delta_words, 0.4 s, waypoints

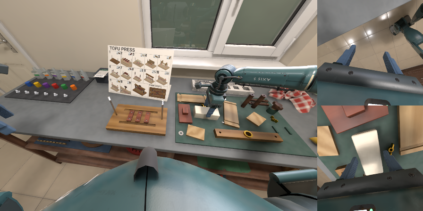R 261 423 378, -1 100 1, 16 0 99, 70. L -452 260 184, 0 100 -1, 73 -1 -68, 76. Base. Camera 481, 0 72 69, 100 0 0

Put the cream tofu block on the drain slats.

R right 2 down 30 L right 0
